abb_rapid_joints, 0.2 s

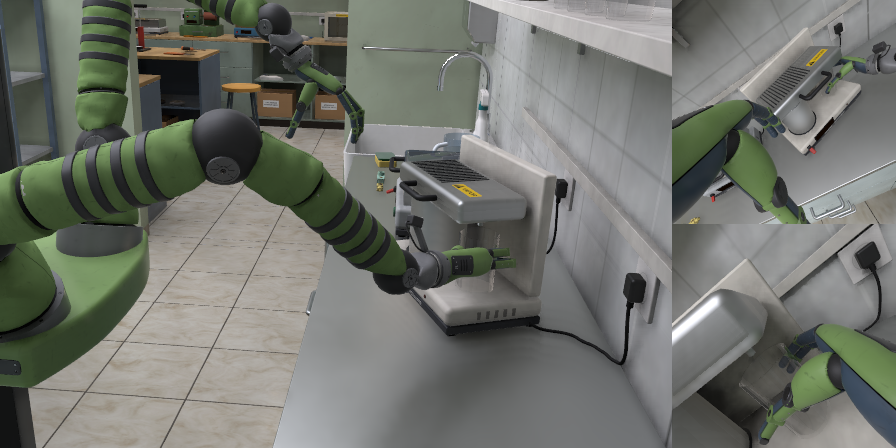R joints -7 65 6 78 -41 -34 77, 833 117 981, 21 93 -31, 98 -18 12, 79, tips 16 -9 145, 23 86 144, 6 85 144. L joints 3 -7 5 122 -33 31 19, 512 302 1163, 0 0 -100, -100 0 0, 118, tips 15 27 141, 23 -110 144, 6 -110 144. Torso joints 490. Camera 666 -1141 1484, -8 94 -34, 100 9 3
T_ROB_R: MoveAbsJ [-6.9,65.5,5.8,78.3,-40.8,-34.2,76.8], vmax, fine, tool0;
T_ROB_R: g_MoveTo 79.2;
T_ROB_R: Set_thumb [16.1,-8.6,144.7];
T_ROB_R: Set_index [22.7,86.2,144.1];
T_ROB_R: Set_middle [5.9,85.1,144.2];
T_ROB_L: MoveAbsJ [3.1,-7.2,5.1,122.0,-33.3,31.4,18.9], vmax, fine, tool0;
T_ROB_L: g_MoveTo 118.1;
T_ROB_L: Set_thumb [15.1,27.4,140.9];
T_ROB_L: Set_index [23.2,-110.2,143.8];
T_ROB_L: Set_middle [6.1,-110.3,143.7];
Set_torso [489.6];

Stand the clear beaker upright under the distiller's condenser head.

T_ROB_R: MoveAbsJ [-6.9,65.6,5.8,78.3,-40.8,-34.4,76.7], vmax, fine, tool0;
T_ROB_R: g_MoveTo 65.6;
T_ROB_R: Set_thumb [15.1,-8.6,144.6];
T_ROB_R: Set_index [22.7,85.2,144.1];
T_ROB_R: Set_middle [5.9,84.0,144.2];
T_ROB_L: MoveAbsJ [3.5,-6.4,6.1,122.7,-35.5,31.1,22.6], vmax, fine, tool0;
